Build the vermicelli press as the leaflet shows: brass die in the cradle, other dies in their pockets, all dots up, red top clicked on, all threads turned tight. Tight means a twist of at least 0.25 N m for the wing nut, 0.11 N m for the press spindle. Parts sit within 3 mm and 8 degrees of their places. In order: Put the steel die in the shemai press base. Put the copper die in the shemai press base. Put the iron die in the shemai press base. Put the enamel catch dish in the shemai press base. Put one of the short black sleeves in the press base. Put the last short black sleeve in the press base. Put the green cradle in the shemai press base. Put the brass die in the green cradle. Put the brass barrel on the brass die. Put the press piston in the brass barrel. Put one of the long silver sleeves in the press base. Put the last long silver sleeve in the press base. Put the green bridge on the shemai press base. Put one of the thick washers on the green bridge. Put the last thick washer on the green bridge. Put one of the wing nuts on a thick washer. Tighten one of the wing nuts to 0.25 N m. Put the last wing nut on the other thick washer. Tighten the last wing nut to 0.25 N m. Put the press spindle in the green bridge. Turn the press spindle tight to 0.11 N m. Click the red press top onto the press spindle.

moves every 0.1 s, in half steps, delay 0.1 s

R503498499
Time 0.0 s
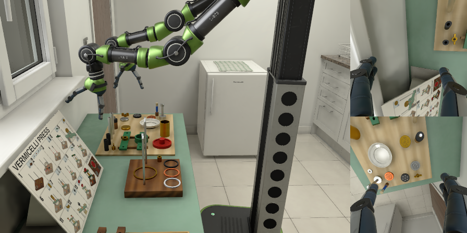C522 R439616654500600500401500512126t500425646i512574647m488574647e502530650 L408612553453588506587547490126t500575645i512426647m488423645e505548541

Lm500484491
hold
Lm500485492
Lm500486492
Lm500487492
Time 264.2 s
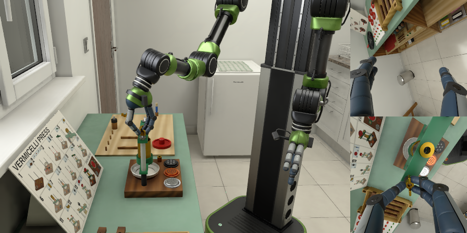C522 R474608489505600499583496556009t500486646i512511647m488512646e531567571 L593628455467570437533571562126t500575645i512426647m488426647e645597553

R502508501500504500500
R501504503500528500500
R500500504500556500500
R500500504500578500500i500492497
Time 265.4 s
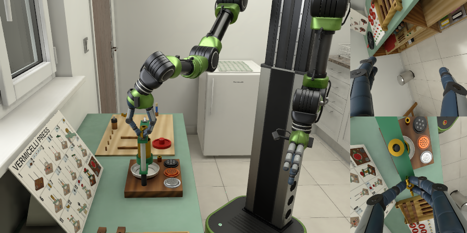C522 R474609490503600496598496482007t500487645i512509646m488513646e532560564 L593628455467570437533571562126t500575645i512426647m488426647e645597553

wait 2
Rt500504499i500497499m500496499
R500496500t500501500i500500501m500499500
Rt500499500i500501500m500501500
R500498500500498500500t500497500i500502500m500503500
R500498500500486500500t500496499i500504499m500504499
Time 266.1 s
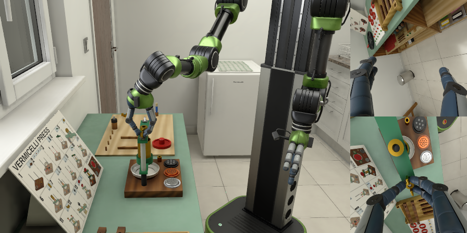C522 R474609490503600496598496481010t500486646i512510646m488515647e532560564 L593628455467570437533571562126t500575645i512426647m488426647e645597553

R500498500503472499500t500492500i500510500m500508500
R500498500503458499500t500489500i500516500m500510500
R500498500504452498500
R499496502504452498500i500507500
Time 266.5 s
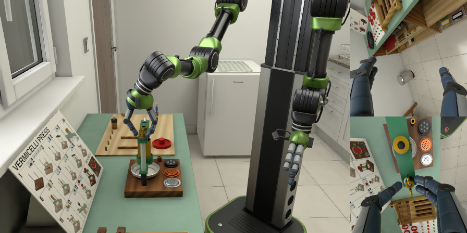C522 R474609489504600498600496498030t500476646i512522646m488523646e532561565 L593628455467570437533571562126t500575645i512426647m488426647e645597553

R501496503503458499500
R501498503503472499500i500499500
R501498503500484500500
R501498503500494500500
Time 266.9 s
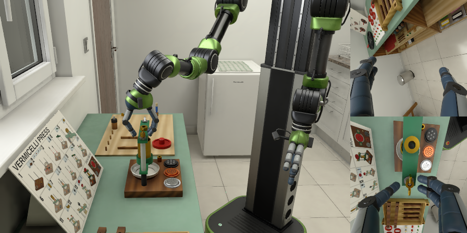C522 R474609489505600501598495520036t500473646i512526646m488526646e532563566 L593628455467570437533571562126t500575645i512426647m488426647e645597554

hold
hold
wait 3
R510490506
R518482508
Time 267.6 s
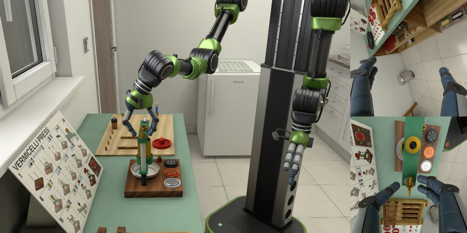C522 R474609489505600501598495522036t500473646i512526646m488526646e531563567 L593628455467570437533571562126t500575645i512426647m488426647e645597554

R519482520
R515488531
R516496537
R522498533
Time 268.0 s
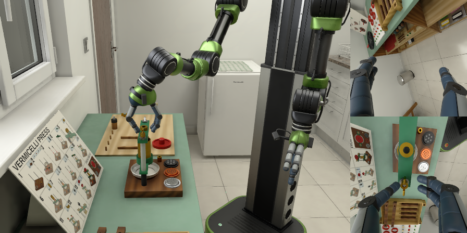C522 R477606492505600501598495522036t500473646i512526646m488526646e533566569 L593628455467570437533571562126t500575645i512426647m488426647e645597554

R530500524
R537500512
R539500499
R539500488
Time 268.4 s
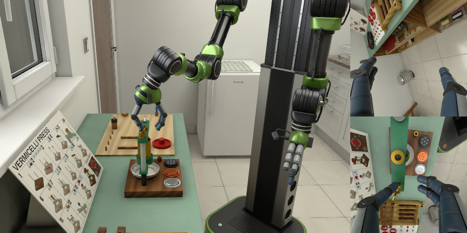C522 R481606495505600501598495522039t500470646i512526646m488526646e536571572 L592628455467570437533571562126t500575645i512426647m488426647e645597553

R533500475t500504499
R521498466
R507498460t500504499
R492498461
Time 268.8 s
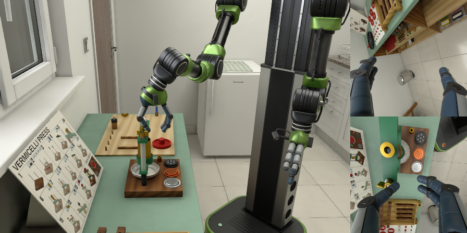C522 R486607491505600501598495521035t500474645i512526646m488526646e538570570 L593628455467570437533571562126t500575645i512426647m488426647e645597554

R478498467
R467498477
R461500492t500497501
R460500505t500496501
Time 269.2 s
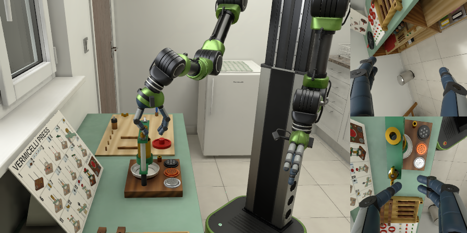C522 R482606486505600501598495521032t500477644i512526646m488526646e536564565 L593628455467570437533571562126t500575645i512426647m488426647e645597553

R466500520t500495501
R471500532t500494501
R481500542t500494501
R495500545t500494501
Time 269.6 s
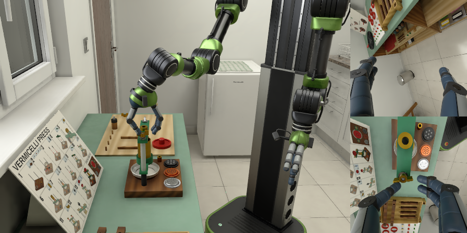C522 R477607488505600501597495522035t500474645i512526646m488526646e533563566 L593628454467570437533571562126t500575645i512426647m488426647e645597553

R509498544t500496501
R524500539
R533498528t500501500
R540500515t500503500
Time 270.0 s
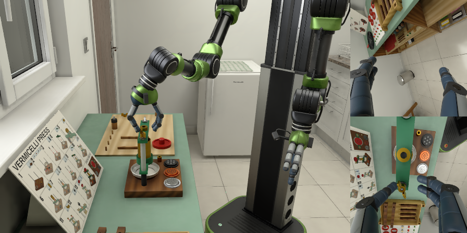C522 R478607494505600501597495522041t500468646i512526646m488526646e534569571 L592628455467570437533571562126t500575645i512426647m488426647e645597554

R539500499t500505499
R537500487t500506499
R531498474t500507499
R521498466t500507499
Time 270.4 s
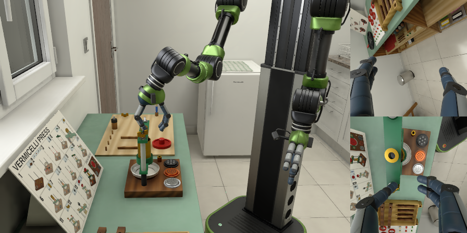C522 R484607494505600501598495521040t500469646i512526646m488526646e538571572 L592628455467570437533571562126t500575645i512426647m488426647e645597554

R507498460t500506499
R493498459t500504499
R478498467t500501500
R467498477
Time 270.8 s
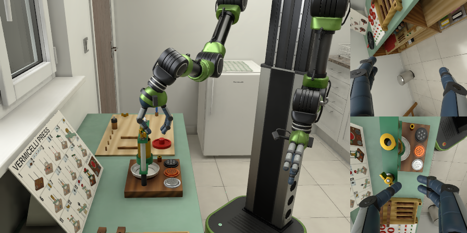C522 R485607488505600501598495521032t500477644i512526646m488526646e537567568 L593628455467570437533571562126t500575645i512426647m488426647e645597553

R461498492t500497501
R462500506t500495501
R468500521t500494501
R473500531t500493502
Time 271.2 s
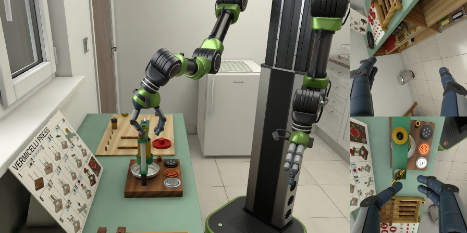C522 R479607486505600501597495522031t500478644i512526646m488526646e534563565 L593628455467570437533571562126t500575645i512426647m488426647e645597553

R484500528t500493502
Rt500493501
Rt500495501
hold
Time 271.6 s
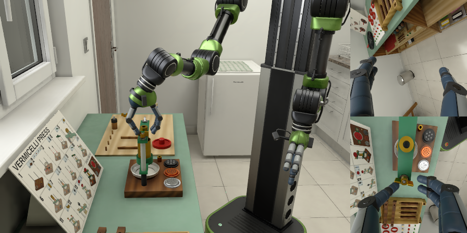C522 R477607489505600501597495522038t500471646i512526646m488526646e533564567 L593628455467570437533571562126t500575645i512426647m488426647e645597553

Rt500499500
Rt500501499
R499498511
R499498522t500502499
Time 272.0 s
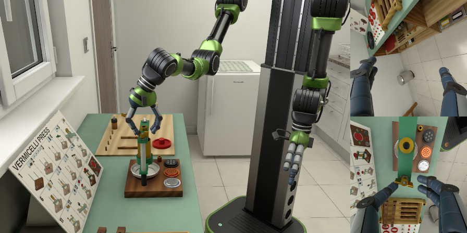C522 R477607489505600501597495522040t500469646i512526646m488526646e533565567 L593628455467570437533571562126t500575645i512426647m488426647e645597554

R502498533t500503500
R513498537t500503500
R525498533t500503500
R536500522t500504499
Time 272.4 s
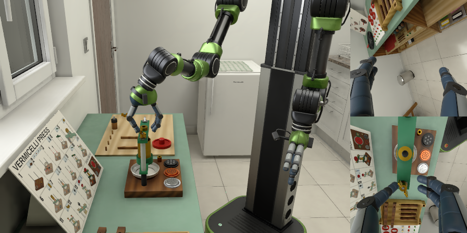C522 R477607494505600501597495522039t500470646i512526646m488526646e534568570 L592628455467570437533571562126t500575645i512426647m488426647e645597554

R542500508
R541498493t500505499
R537498480
R527498469t500505499
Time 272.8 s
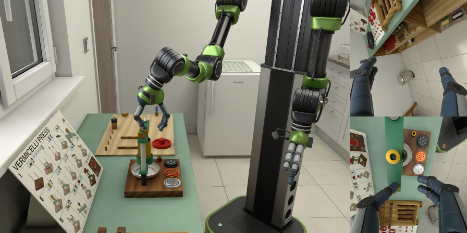C522 R484607495505600501598495521038t500471646i512526646m488526646e537571572 L592628455467570437533571562126t500575645i512426647m488426647e645597554

R513498461
R499498458t500503500
R485498462
R472498473t500499501
